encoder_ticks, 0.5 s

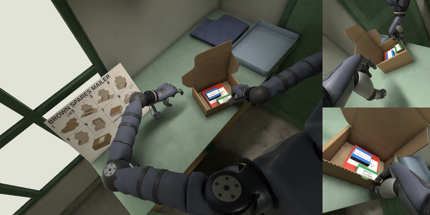R joints 65 41 -97 130 24 -94 106, 427 -124 852, 3 2 -100, 97 -23 2, 0, tips 15 41 124, 16 53 126, 6 44 71, -10 40 65, -21 39 59. L joints 68 52 -80 88 132 -48 -72, 546 139 920, 6 -37 -93, -15 92 -37, 41, tips 15 -8 124, 15 -85 125, 6 -44 74, -10 -40 66, -22 -39 59. Torso joints 694. Camera 69 321 1712, 51 -11 -86, -43 -89 -14
2793,2515,944,3525,2317,983,3251,0,15,41,124,16,53,126,6,44,71,-10,40,65,-21,39,59,2816,2636,1134,3046,3549,1507,1234,41,15,-8,124,15,-85,125,6,-44,74,-10,-40,66,-22,-39,59,694

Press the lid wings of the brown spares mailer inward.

2786,2514,920,3506,2301,1008,3260,0,21,80,98,26,10,95,6,44,66,-10,40,59,-21,40,54,2790,2616,1160,3000,3575,1522,1203,41,15,-8,124,15,-86,125,6,-44,74,-10,-41,67,-22,-39,59,694
